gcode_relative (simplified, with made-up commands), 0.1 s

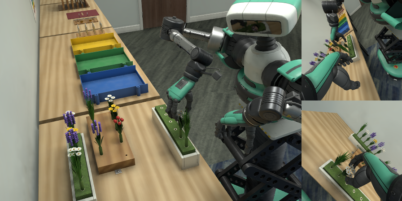R 404 44 184, -1 -1 -100, 94 33 -2, 35, tips 16 21 124, 23 71 125, 6 70 125, -10 43 56, -22 42 51. L 308 288 230, 1 0 -100, -25 97 -1, 68, tips 15 -5 124, 21 -88 125, 4 -88 126, -13 -89 121, -27 -88 109. Base. Camera 679 899 807, -16 -83 -53, -97 22 -5

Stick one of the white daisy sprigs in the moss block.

T1 G91 G1 X0.0 Y0.0 Z0.0 A0.0 B0.0 C0.0 S38.7
T1 M100 (thumb) -0.2 -1.0 0.1
T1 M100 (index) 0.1 1.3 0.0
T1 M100 (middle) 0.0 1.2 0.1
T2 G91 G1 X0.0 Y0.0 Z0.0 A0.0 B0.0 C0.0 S68.4
